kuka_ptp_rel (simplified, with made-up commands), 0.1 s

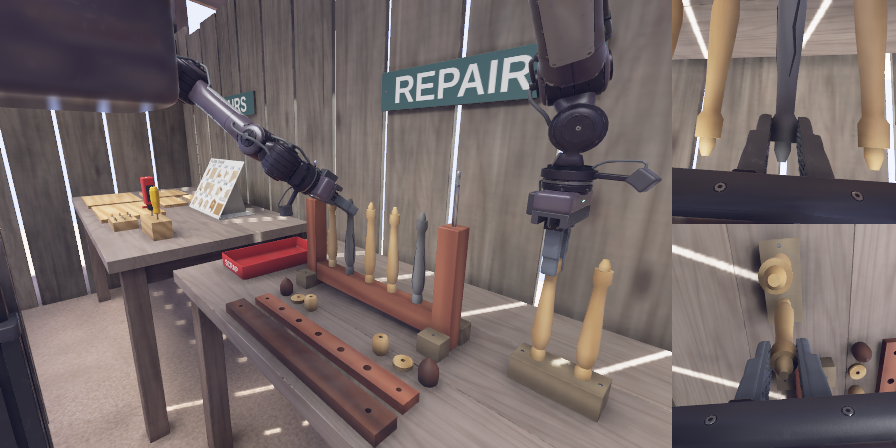R joints 87 47 -115 59 -65 12 18, 557 -430 213, 0 0 -100, -100 7 0, 21. L joints 75 31 -118 103 1 -54 103, 555 10 241, 78 -25 -57, 30 95 0, 21. Torso joints 828. Base. Camera -38 -539 406, 68 69 -25, 71 -71 0

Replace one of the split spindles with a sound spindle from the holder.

R: PTP_REL {A1 0.98, A2 0.61, A3 0.22, A4 1.02, A5 -0.95, A6 -0.27, A7 0.10}
R: GRIP(0.4)
L: PTP_REL {A1 0.14, A2 0.51, A3 0.81, A4 0.73, A5 -0.96, A6 -0.23, A7 0.11}
L: GRIP(0.4)
